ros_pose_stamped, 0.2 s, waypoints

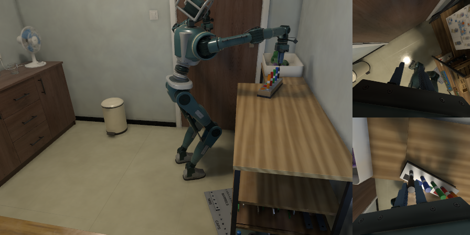R 588 -270 981, 0 0 -100, -15 -99 0, 18. L 302 381 1067, 8 3 -100, 34 -94 0, 36. Base. Camera -571 -1809 1486, 22 86 -45, 96 -27 -5
right_pose: {position: {x: 0.5876, y: -0.2700, z: 0.9811}, orientation: {x: 0.997, y: -0.074, z: 0.002, w: 0.001}}
right_gripper: {position: 0.0179}
left_pose: {position: {x: 0.3015, y: 0.3812, z: 1.0670}, orientation: {x: -0.984, y: -0.173, z: -0.043, w: 0.006}}
left_gripper: {position: 0.0362}
base: {forward: 0.0000, left: 0.0000, turn_left: 0.000}

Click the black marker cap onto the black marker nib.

right_pose: {position: {x: 0.5876, y: -0.2700, z: 0.9771}, orientation: {x: 0.997, y: -0.073, z: 0.002, w: 0.002}}
right_gripper: {position: 0.0001}
left_pose: {position: {x: 0.3015, y: 0.3813, z: 1.0670}, orientation: {x: -0.984, y: -0.173, z: -0.043, w: 0.006}}
base: {forward: -0.0002, left: -0.0001, turn_left: 0.000}
